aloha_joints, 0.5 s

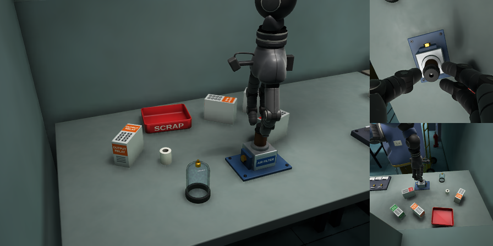R joints 131 14 -113 130 -56 23 -120, 502 46 119, -1 0 -100, 82 -57 0, 29, tips 0 -27 177, 15 25 178, -15 25 178. Torso joints 576. Camera 85 582 482, 70 -53 -48, -61 -79 -1
[2.281, 0.244, -1.973, 2.275, -0.972, 0.398, -2.096, 0.19, 0.000, -0.027, 0.177, 0.015, 0.025, 0.178, -0.015, 0.025, 0.178, 0.576]

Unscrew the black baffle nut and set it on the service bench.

[2.239, 0.259, -1.928, 2.272, -1.027, 0.392, -1.145, 0.19, 0.000, -0.026, 0.177, 0.015, 0.025, 0.178, -0.015, 0.025, 0.178, 0.576]
